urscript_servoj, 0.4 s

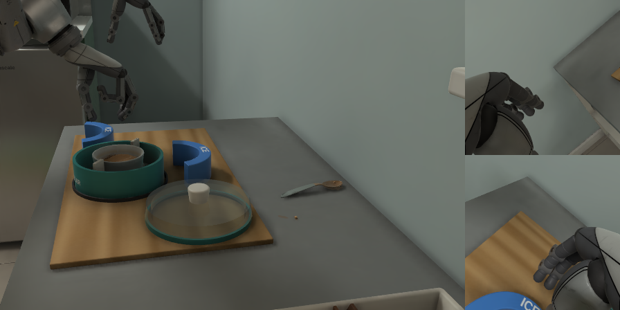R joints 126 38 -105 131 69 -61 116, 506 75 849, 0 0 -100, 98 20 0, 40, tips 14 23 134, 25 79 136, 7 79 135, -11 43 72. L joints 59 98 -31 129 87 -78 52, 540 389 956, 0 0 -100, -100 0 0, 104, tips 9 10 133, 25 -112 135, 6 -113 135, -11 -113 131. Torso joints 460. Base. Camera 657 -864 1118, 11 93 -36, 99 -11 2
servoj([2.2047, 0.6623, -1.8320, 2.2836, 1.2031, -1.0586, 2.0256]) # right
rq_move(158) # right
set_thumb([0.014, 0.023, 0.134]) # right
set_index([0.025, 0.079, 0.136]) # right
set_middle([0.007, 0.079, 0.135]) # right
set_ring([-0.011, 0.043, 0.072]) # right
servoj([1.0319, 1.7127, -0.5486, 2.2472, 1.5184, -1.3640, 0.9134]) # left
rq_move(0) # left
set_thumb([0.009, 0.010, 0.133]) # left
set_index([0.025, -0.112, 0.135]) # left
set_middle([0.006, -0.113, 0.135]) # left
set_ring([-0.011, -0.113, 0.131]) # left
set_torso([0.460])
set_base([0.000, 0.000, 0.0000])

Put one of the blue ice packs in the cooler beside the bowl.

servoj([2.1688, 0.6430, -1.8487, 2.2940, 1.1440, -1.0764, 2.0765]) # right
rq_move(156) # right
set_thumb([0.014, 0.023, 0.135]) # right
set_base([0.000, 0.000, -0.0003])
